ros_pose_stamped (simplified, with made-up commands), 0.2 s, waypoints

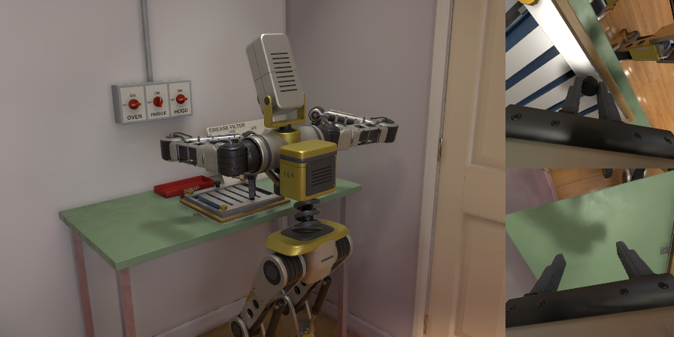R 248 -379 127, 0 0 -100, 2 100 0, 80. L 235 -7 77, 0 0 -100, -69 73 0, 24. Base. Camera -1091 1067 652, 75 -61 -27, -64 -77 -3
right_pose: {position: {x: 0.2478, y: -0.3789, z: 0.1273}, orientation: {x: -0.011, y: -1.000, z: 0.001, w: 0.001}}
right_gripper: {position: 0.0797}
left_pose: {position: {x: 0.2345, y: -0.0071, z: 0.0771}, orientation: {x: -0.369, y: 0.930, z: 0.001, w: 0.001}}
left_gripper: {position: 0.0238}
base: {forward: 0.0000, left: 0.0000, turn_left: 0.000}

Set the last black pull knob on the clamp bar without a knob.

right_pose: {position: {x: 0.2478, y: -0.3790, z: 0.1272}, orientation: {x: -0.011, y: -1.000, z: 0.001, w: 0.001}}
left_pose: {position: {x: 0.2345, y: -0.0073, z: 0.0695}, orientation: {x: -0.368, y: 0.930, z: 0.000, w: 0.000}}
left_gripper: {position: 0.0000}
base: {forward: -0.0003, left: 0.0000, turn_left: 0.000}
